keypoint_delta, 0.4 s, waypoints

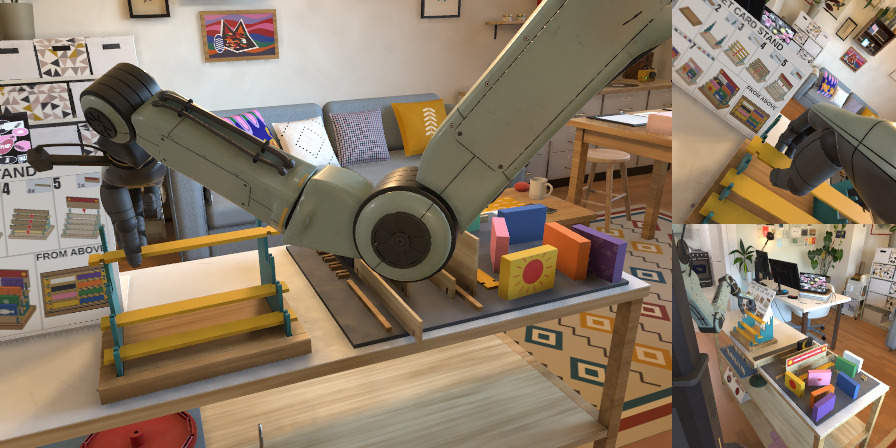R -310 293 713, -3 100 4, -37 -5 93, 26, tips 19 31 149, 31 75 150, 8 75 150, -14 51 68. Base. Camera 469, -1 35 94, 100 4 0

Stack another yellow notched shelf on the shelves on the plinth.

R499511504494500513505502486t501516496i499492498m500491497r500500501 B500500500
